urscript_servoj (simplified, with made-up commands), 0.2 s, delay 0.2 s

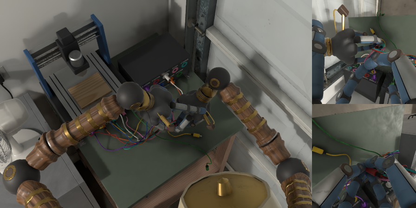R joints 25 47 -54 91 72 -101 -16, 677 11 957, -17 52 -84, 45 80 40, 5, tips 0 -5 179, 18 -1 178, -1 20 179, -8 2 180. L joints 45 73 -74 120 77 -81 55, 656 42 1120, 26 -45 -85, -91 17 -37, 0, tips 0 14 163, 123 0 175, 0 -2 163, -116 0 177. Torso joints 355. Base. Camera 4 114 2301, 50 -2 -87, -9 -100 -3
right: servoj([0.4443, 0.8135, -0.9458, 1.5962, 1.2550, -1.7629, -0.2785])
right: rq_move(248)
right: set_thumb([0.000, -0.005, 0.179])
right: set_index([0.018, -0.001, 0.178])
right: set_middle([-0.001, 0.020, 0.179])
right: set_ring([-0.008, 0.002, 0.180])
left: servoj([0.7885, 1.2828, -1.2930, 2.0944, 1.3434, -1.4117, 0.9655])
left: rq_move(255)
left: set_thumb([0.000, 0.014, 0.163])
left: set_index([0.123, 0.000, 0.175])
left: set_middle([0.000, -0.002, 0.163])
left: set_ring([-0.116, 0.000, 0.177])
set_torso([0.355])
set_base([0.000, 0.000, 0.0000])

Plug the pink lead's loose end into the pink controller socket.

right: rq_move(255)
right: set_thumb([0.000, 0.012, 0.169])
right: set_index([-0.002, 0.000, 0.166])
right: set_middle([0.000, -0.001, 0.166])
right: set_ring([0.018, 0.000, 0.163])
left: set_thumb([0.000, 0.007, 0.157])
left: set_index([0.129, 0.000, 0.170])
left: set_middle([0.000, 0.009, 0.154])
set_base([0.000, 0.000, -0.0001])
